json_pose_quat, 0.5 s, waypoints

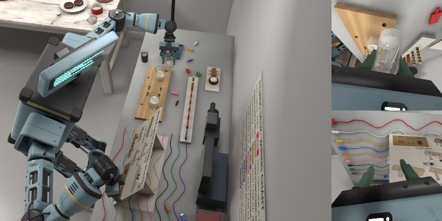R 390 -365 235, 13 2 -99, -25 97 -1, 72. L 475 512 117, 7 -61 -79, 99 -1 10, 56. Base. Camera 629 -853 1492, -7 59 -80, 99 15 2
{"right": {"position": [0.390, -0.365, 0.235], "rotation": [0.066, -0.128, 0.990, 0.003], "gripper": 0.072}, "left": {"position": [0.475, 0.512, 0.117], "rotation": [0.258, 0.685, 0.653, -0.194], "gripper": 0.056}, "base": [0.000, 0.000, 0.000]}

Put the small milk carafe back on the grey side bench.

{"right": {"position": [0.390, -0.366, 0.235]}, "left": {"position": [0.475, 0.512, 0.124], "rotation": [0.284, 0.648, 0.646, -0.288], "gripper": 0.047}}
